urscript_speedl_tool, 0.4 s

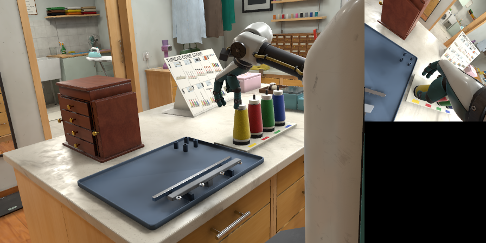R 127 250 978, 5 100 4, -61 0 79, 45, tips 15 17 124, 24 77 126, 7 77 125, -10 41 64, -22 39 58. Base. Camera 416, -2 29 96, 100 7 0

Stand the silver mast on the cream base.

speedl(in_tool([0.207, -0.062, 0.069, -0.02, -0.16, -0.11]), a=5)
rq_move(138)
set_thumb([0.000, 0.003, 0.000])
set_index([0.000, 0.000, 0.000])
set_middle([0.000, 0.000, 0.000])
set_ring([0.000, -0.001, 0.002])
set_little([0.001, 0.000, 0.003])
set_base([0.000, 0.000, 0.000])
